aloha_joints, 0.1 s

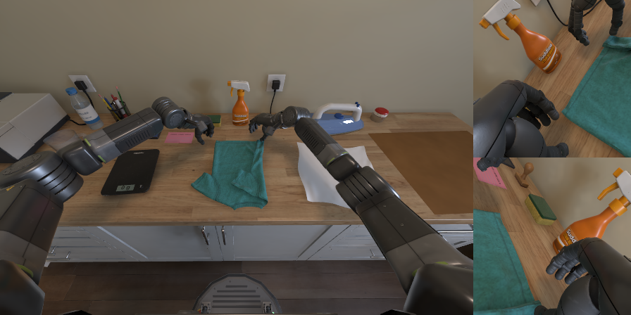R joints 58 17 -46 53 67 -47 -27, 676 -92 962, 18 16 -97, 72 65 24, 44, tips 15 17 124, 21 76 126, 4 76 125, -13 77 122, -28 78 109. L joints 70 35 -73 81 61 -52 18, 608 123 1002, 8 -5 -100, -86 50 -9, 32, tips 15 -23 125, 21 -70 125, 4 -70 125, -12 -71 122, -28 -73 109. Torso joints 389. Base. Head 0 48. Camera 73 0 1480, 67 0 -74, 0 -100 0
[1.229, 0.603, -1.282, 1.420, 1.066, -0.900, 0.316, 0.33, 0.015, -0.023, 0.125, 0.021, -0.070, 0.125, 0.004, -0.070, 0.125, -0.012, -0.071, 0.122, -0.028, -0.073, 0.109, 1.020, 0.296, -0.808, 0.933, 1.166, -0.826, -0.469, 0.46, 0.015, 0.017, 0.124, 0.021, 0.076, 0.126, 0.004, 0.076, 0.125, -0.013, 0.077, 0.122, -0.028, 0.078, 0.109, 0.389, 0.000, 0.000, 0.000, -0.001, 0.836]

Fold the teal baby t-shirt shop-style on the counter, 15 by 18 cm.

[1.232, 0.598, -1.282, 1.403, 1.090, -0.902, 0.290, 0.33, 0.015, -0.023, 0.125, 0.021, -0.071, 0.125, 0.004, -0.070, 0.125, -0.012, -0.071, 0.122, -0.028, -0.073, 0.109, 1.014, 0.337, -0.856, 1.028, 1.169, -0.844, -0.407, 0.37, 0.015, 0.022, 0.124, 0.021, 0.071, 0.125, 0.004, 0.071, 0.125, -0.013, 0.072, 0.122, -0.028, 0.073, 0.109, 0.390, 0.000, 0.000, 0.000, -0.004, 0.834]
